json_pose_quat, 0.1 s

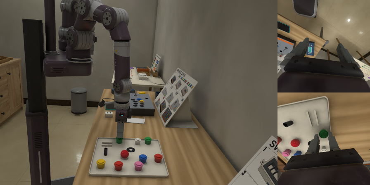R 191 -463 912, 0 0 -100, 33 94 0, 32. L 234 371 1169, 0 0 -100, 0 100 0, 94. Base. Camera -138 -1321 1380, 41 87 -28, 91 -41 7
{"right": {"position": [0.191, -0.463, 0.912], "rotation": [0.001, -0.166, -0.986, 0.000], "gripper": 0.032}, "left": {"position": [0.234, 0.371, 1.169], "rotation": [0.001, 0.000, -1.000, -0.001], "gripper": 0.094}, "base": [0.000, 0.000, 0.000]}

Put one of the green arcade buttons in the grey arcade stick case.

{"right": {"position": [0.190, -0.462, 0.905]}, "left": {"rotation": [0.001, 0.000, -1.000, 0.000]}}
